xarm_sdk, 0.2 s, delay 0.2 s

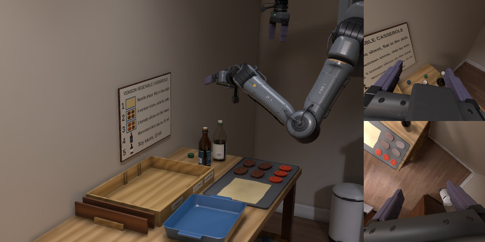R 446 -300 565, 6 3 -100, 71 -70 3, 94. L 571 114 404, 74 -58 -35, -67 -70 -24, 94. Base. Camera -175 1927 790, 43 -86 -27, -89 -45 0
right.set_servo_cartesian([445.8, -300.2, 564.7, 178.5, -3.5, 45.5])
right.set_gripper_position(850)
left.set_servo_cartesian([570.6, 114.2, 404.1, -145.0, -64.9, -76.1])
left.set_gripper_position(850)
base.move(0.0, 0.0, 0.0)

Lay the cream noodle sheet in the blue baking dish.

right.set_servo_cartesian([445.9, -300.1, 564.6, 178.5, -3.5, 45.5])
left.set_servo_cartesian([526.0, 162.4, 314.9, -170.8, -60.9, -40.9])
base.move(0.1, 0.0, 0.0)
